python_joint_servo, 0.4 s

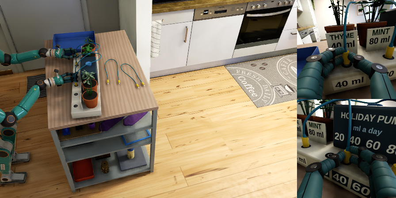R joints 57 13 -45 86 -35 -38 148, 645 97 75, 91 40 -6, 41 -90 16, 5, tips 0 -10 144, 12 12 146, -12 12 146. L joints 25 32 5 100 -144 18 -101, 643 339 79, 99 -17 -3, -17 -98 -13, 5, tips 0 10 144, 12 -12 146, -12 -12 146. Torso joints 431. Base. Camera 882 -1432 1293, 13 70 -70, 99 -16 2
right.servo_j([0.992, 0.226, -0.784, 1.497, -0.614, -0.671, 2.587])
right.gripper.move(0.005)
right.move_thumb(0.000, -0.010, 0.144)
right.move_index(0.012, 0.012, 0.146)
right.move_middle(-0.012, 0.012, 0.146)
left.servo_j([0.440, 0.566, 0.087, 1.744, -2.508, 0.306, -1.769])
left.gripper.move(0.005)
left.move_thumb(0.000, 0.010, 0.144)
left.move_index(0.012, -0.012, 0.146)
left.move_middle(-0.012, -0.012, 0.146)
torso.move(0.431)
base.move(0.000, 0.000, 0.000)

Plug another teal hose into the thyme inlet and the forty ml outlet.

right.servo_j([1.003, 0.221, -0.782, 1.478, -0.615, -0.664, 2.591])
right.gripper.move(0.000)
right.move_thumb(0.000, 0.018, 0.127)
right.move_index(0.012, -0.012, 0.133)
right.move_middle(-0.012, -0.013, 0.133)
left.servo_j([0.437, 0.554, 0.079, 1.714, -2.511, 0.305, -1.771])
left.gripper.move(0.000)
left.move_thumb(0.000, -0.018, 0.127)
left.move_index(0.012, 0.012, 0.134)
left.move_middle(-0.012, 0.012, 0.134)
torso.move(0.430)
